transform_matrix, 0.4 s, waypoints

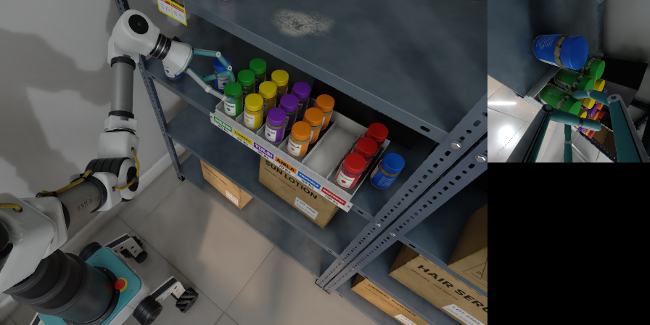R 682 -58 883, 49 -59 -64, 19 -64 74, 75, tips 0 54 154, 17 8 198, -53 28 200. Base. Camera 183 -520 1573, 40 33 -85, 63 -77 0
matrix: 0.849 0.193 0.491 0.682 0.488 -0.642 -0.591 -0.058 0.201 0.742 -0.640 0.883; gripper: 0.075; thumb: 0.000 0.054 0.154; index: 0.017 0.008 0.198; middle: -0.053 0.028 0.200
base: 0.000 0.000 0.000

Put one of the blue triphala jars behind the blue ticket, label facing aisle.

matrix: 0.847 0.197 0.494 0.682 0.493 -0.642 -0.588 -0.058 0.201 0.741 -0.641 0.883; gripper: 0.083; index: 0.025 0.014 0.199; middle: -0.053 0.030 0.199
